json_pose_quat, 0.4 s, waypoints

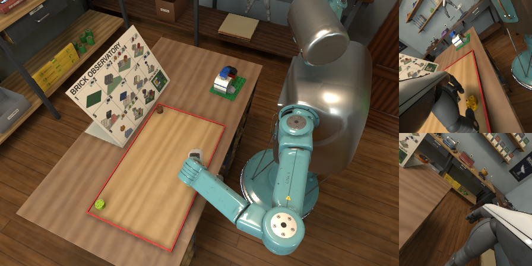R 419 -420 204, 0 0 -100, 98 -20 0, 96, tips 15 -12 123, 21 106 124, 4 106 125. L 394 369 26, 1 0 -100, -41 91 0, 26, tips 16 -19 106, 16 -75 107, 6 -43 74. Base. Camera 229 743 888, 21 -51 -83, -92 -40 1
{"right": {"position": [0.419, -0.420, 0.204], "rotation": [0.001, -0.774, -0.633, -0.001], "gripper": 0.096, "thumb": [0.015, -0.012, 0.123], "index": [0.021, 0.106, 0.124], "middle": [0.004, 0.106, 0.125]}, "left": {"position": [0.394, 0.369, 0.026], "rotation": [0.003, -0.208, 0.978, 0.001], "gripper": 0.026, "thumb": [0.016, -0.019, 0.106], "index": [0.016, -0.075, 0.107], "middle": [0.006, -0.043, 0.074]}, "base": [0.000, 0.000, 0.000]}

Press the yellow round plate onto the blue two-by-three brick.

{"right": {"rotation": [0.002, -0.773, -0.634, 0.002]}, "left": {"position": [0.394, 0.368, 0.006], "thumb": [0.016, -0.019, 0.107], "index": [0.016, -0.076, 0.108], "middle": [0.006, -0.044, 0.074]}}
